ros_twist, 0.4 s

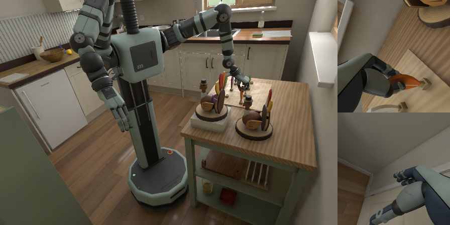R 453 -294 355, 0 0 -100, 100 0 0, 81, tips 13 -10 103, 18 89 104, 3 90 105, -11 90 102. L 362 527 113, -6 14 -99, -93 -37 0, 3, tips 12 -28 105, 20 -43 106, 5 -45 105, -8 -34 53. Base. Camera 977 -443 699, -71 45 -55, 60 79 -11

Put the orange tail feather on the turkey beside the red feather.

right_twist: {linear: {x: 0.000, y: 0.000, z: 0.000}, angular: {x: 0.00, y: 0.00, z: 0.00}}
right_gripper: {position: 0.081}
right_thumb: {thumb_x: 0.000, thumb_y: 0.000, thumb_z: 0.000}
right_index: {index_x: 0.000, index_y: 0.000, index_z: 0.000}
right_middle: {middle_x: 0.000, middle_y: 0.000, middle_z: 0.000}
right_ring: {ring_x: 0.000, ring_y: 0.000, ring_z: 0.000}
left_twist: {linear: {x: 0.041, y: -0.017, z: 0.150}, angular: {x: -0.07, y: -0.05, z: 0.04}}
left_gripper: {position: 0.000}
left_thumb: {thumb_x: 0.000, thumb_y: 0.000, thumb_z: 0.000}
left_index: {index_x: 0.000, index_y: 0.000, index_z: 0.000}
left_middle: {middle_x: 0.000, middle_y: 0.000, middle_z: 0.000}
left_ring: {ring_x: 0.000, ring_y: 0.000, ring_z: -0.004}
cmd_vel: {linear: {x: 0.000, y: 0.000}, angular: {z: 0.000}}
